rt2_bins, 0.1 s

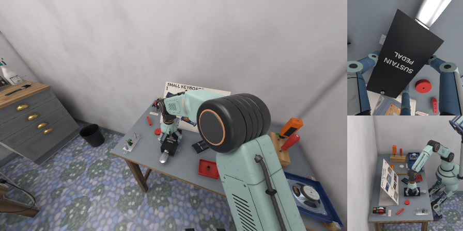R 497 237 42, -2 1 -100, 35 94 0, 85, tips 0 -62 146, 36 24 146, -39 25 146. Base. Camera 60 210 617, 75 0 -66, 0 -100 0

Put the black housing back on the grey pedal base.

0 128 128 127 129 127 129 129 128 128 128 128 128 128 128 128 128 128 128 128
